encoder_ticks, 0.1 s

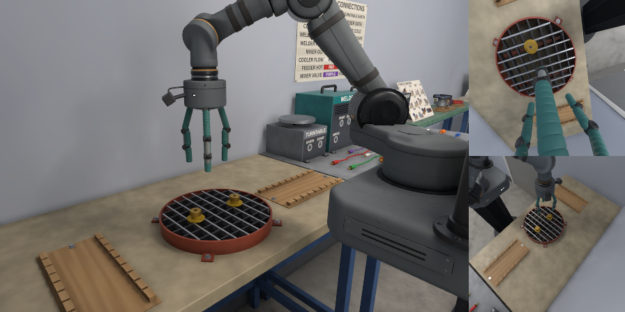R joints 31 -73 29 87 -21 75 86, 487 184 194, 0 0 -100, -91 -42 0, 90. Torso joints 798. Base. Camera -123 631 440, 72 -63 -30, -66 -75 -1
2395,1223,2373,3044,1810,2904,3026,90,798,0,0,2048

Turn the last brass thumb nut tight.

done
